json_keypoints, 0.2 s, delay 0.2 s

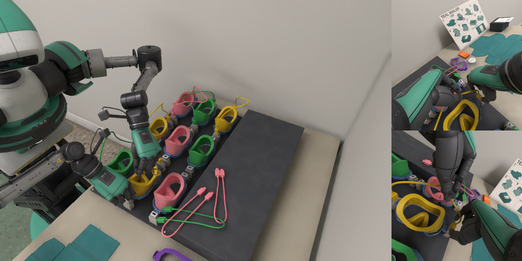R 482 -12 20, 0 19 -98, 100 -1 0, 13, tips 16 27 124, 15 67 126, 6 43 71, -10 40 63, -22 39 58. L 504 40 88, -11 -28 -95, -93 38 0, 0, tips 15 -39 126, 17 -54 126, 6 -44 67, -10 -42 59, -22 -41 54. Base. Camera 913 -329 740, -36 64 -67, 87 49 0
{"right": {"points": [481.4, -33.9, 137.8, 464.9, -11.4, 19.9, 498.3, -11.7, 19.9], "thumb": [15.6, 26.9, 124.3], "index": [14.8, 67.1, 125.7], "middle": [6.4, 43.3, 71.3], "ring": [-9.7, 39.9, 63.3], "little": [-21.7, 39.2, 57.8]}, "left": {"points": [517.9, 73.8, 202.7, 495.2, 44.2, 88.2, 513.7, 36.7, 88.2], "thumb": [15.1, -39.2, 125.7], "index": [16.7, -53.7, 126.2], "middle": [6.5, -43.6, 66.8], "ring": [-9.7, -41.5, 59.3], "little": [-21.5, -40.5, 53.8]}, "base": [0.0, 0.0, 0.000]}

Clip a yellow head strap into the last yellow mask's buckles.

{"right": {"points": [482.2, -28.0, 149.1, 465.5, -10.4, 30.4, 498.4, -11.1, 30.2], "thumb": [15.5, 26.4, 124.9], "index": [14.7, 66.5, 125.7], "middle": [6.4, 43.8, 74.0], "ring": [-9.7, 39.9, 65.3], "little": [-21.2, 39.0, 58.5]}, "left": {"thumb": [15.8, -49.0, 122.8], "index": [18.2, -44.8, 123.5], "middle": [6.4, -43.6, 66.7], "ring": [-9.8, -41.0, 59.8], "little": [-21.0, -40.3, 54.0]}, "base": [0.1, 0.0, 0.000]}
